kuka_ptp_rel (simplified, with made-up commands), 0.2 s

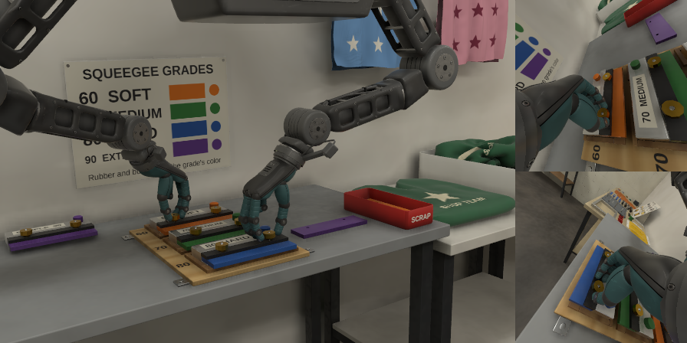R joints -4 46 -83 124 -2 -41 3, 52 -17 902, 1 0 -100, 11 99 0, 29, tips 14 25 124, 24 69 126, 6 69 126, -10 42 60. L joints 18 48 -73 113 30 -37 0, 289 69 901, 1 1 -100, -38 93 0, 17, tips 15 -31 124, 24 -63 125, 6 -63 124, -10 -41 59. Torso joints 575. Base. Camera -773 578 1236, 80 -56 -21, -58 -82 -3

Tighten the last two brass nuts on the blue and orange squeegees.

R: PTP_REL {A1 15.03, A2 -2.14, A3 -10.47, A4 -1.38, A5 18.51, A6 -0.91, A7 -17.68}
R: GRIP(29.2)
R: SET_thumb({thumb_x 1.1, thumb_y -0.5, thumb_z 0.1})
R: SET_index({index_x 0.0, index_y 1.0, index_z 0.0})
R: SET_ring({ring_x 0.0, ring_y -0.9, ring_z 3.6})
L: PTP_REL {A1 12.32, A2 -0.91, A3 -10.22, A4 -3.98, A5 23.06, A6 0.52, A7 -26.56}
L: GRIP(1.7)
L: SET_thumb({thumb_x 0.1, thumb_y -0.9, thumb_z -0.5})
L: SET_ring({ring_x 0.0, ring_y -0.8, ring_z -1.1})
